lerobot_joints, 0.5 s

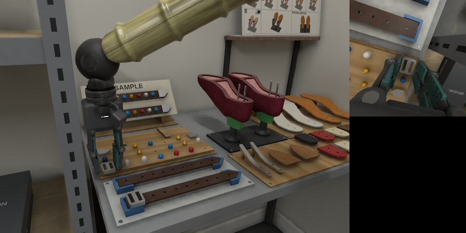R joints 113 3 51 77 -55 -62 58, 820 123 24, 0 0 -100, 3 100 0, 37. Torso joints 524. Camera 291 218 325, 83 -43 -35, -45 -89 2
{"j1.pos": 113.0, "j2.pos": 3.4, "j3.pos": 50.5, "j4.pos": 77.4, "j5.pos": -54.9, "j6.pos": -62.1, "j7.pos": 58.4, "grip.pos": 33, "t1.pos": 524.4}

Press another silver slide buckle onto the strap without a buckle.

{"j1.pos": 113.0, "j2.pos": 3.1, "j3.pos": 49.9, "j4.pos": 77.7, "j5.pos": -55.2, "j6.pos": -61.4, "j7.pos": 59.2, "grip.pos": 33, "t1.pos": 524.5}
